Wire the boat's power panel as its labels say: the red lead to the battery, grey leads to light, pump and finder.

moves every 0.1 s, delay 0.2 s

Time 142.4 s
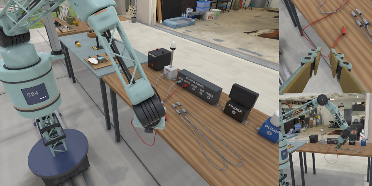C535 R515660408509579560599499486026e447500400

B550496563
B557494571
B561491576
B563487579
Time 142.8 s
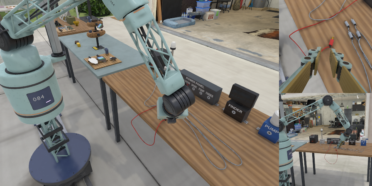C535 R536660425499580561600500502026e468500405

B561484578
B558481576
B552479571
B545480563
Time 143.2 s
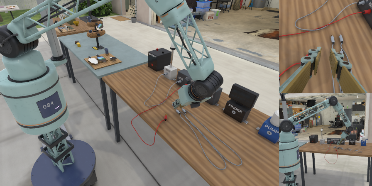C535 R558660449485580558597500525026e496500416

B537482552
B527484540
B517489527
B508495513
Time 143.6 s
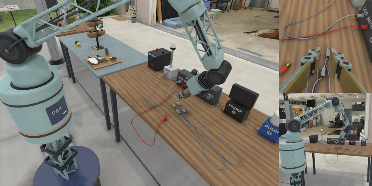C535 R567660470475580555591501541026e514500427

hold
hold
hold
hold
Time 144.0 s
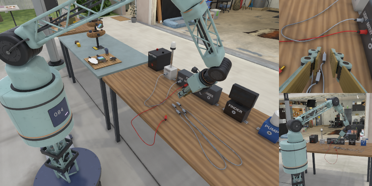C535 R568660473473580554590500544026e517500430

hold
hold
R501513500500499500500
R502526500500498500500
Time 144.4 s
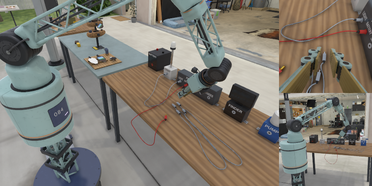C535 R568660473474580555590500544026e517500430

R502534502500497501500
R500531504
R498526505500499499500
R498522505
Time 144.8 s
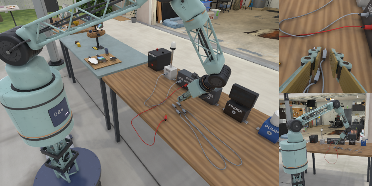C535 R568670474471579554588501547026e520508430

R498514503
R499508502
hold
R500501500
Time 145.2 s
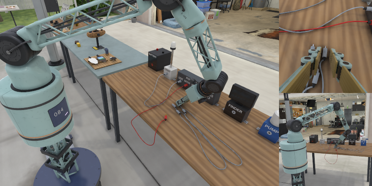C535 R567678475471579554588500547026e523515432

hold
R500500500500500500474
hold
hold
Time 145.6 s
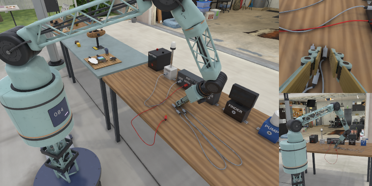C535 R567679476471579554588500547026e523516432

hold
hold
hold
hold
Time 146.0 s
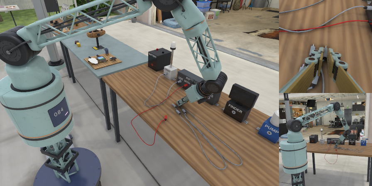C535 R568679476471579554588500547011e523516432

hold
R501494499500504500500
R502487498500509500500
R506480494500515500500
R511479490500518500500
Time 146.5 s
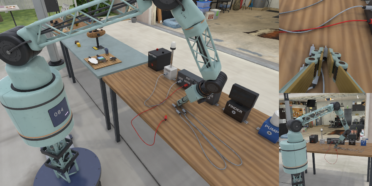C535 R568677475473579555590500544011e523515431

R516480484500519500500
R521482481500519500500
R525485477500519500500
R529488474500520500500
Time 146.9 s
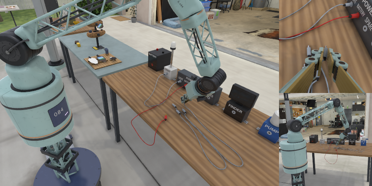C535 R573669471488580559598500520011e518504426

R532491473501520500500
R535494472500520499500
R536496471500520499500
R538497470499521499500
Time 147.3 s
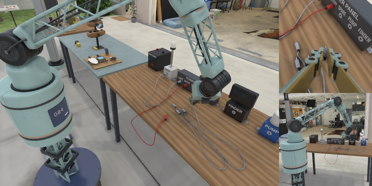C535 R585664460504579561600501492011e516500418

R539500471499521499500
R539501473499520498500
R539503476499521498500
R539504478499521498500
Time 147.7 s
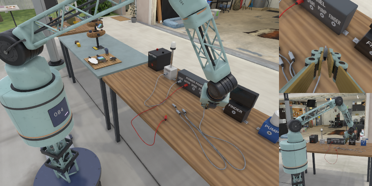C535 R600664448520579557594502465011e515500411

R538506482499521499500
R536507485499521499500
R534507491499521498500
R530507496498520498500
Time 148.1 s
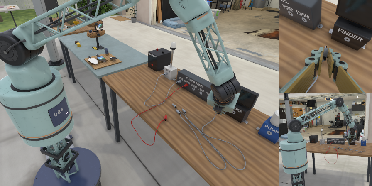C535 R616666439535579550580502440011e516503409

R523507501498517498500
R516505503498514499500
R510504504499509499500
R506502504499505499500
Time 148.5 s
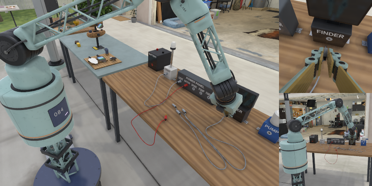C535 R627668437547579539562501422011e518506413

hold
R501500501500501500500
hold
hold
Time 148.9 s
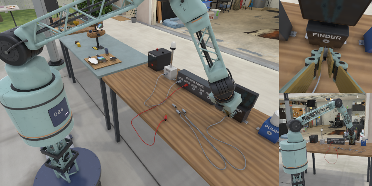C535 R629669438550579534557500418011e518506417

R503500504
R506500507500501500500
R507501508
R506500506
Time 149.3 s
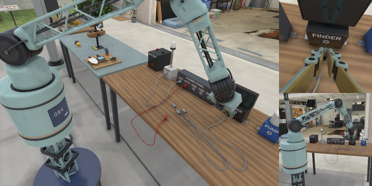C535 R630669439550579535556500417011e519506417

R506499504
R506500504500500499500
R507499504
R508499505
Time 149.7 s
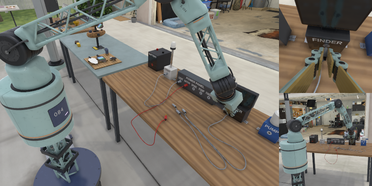C535 R632669441550580534556500417011e519508420

R509499506
R510499507
R510499506
hold
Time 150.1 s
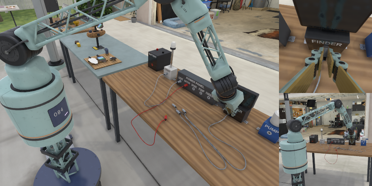C535 R634669442550580533556500417011e520508420

hold
R503499501
R499499499
R498499499
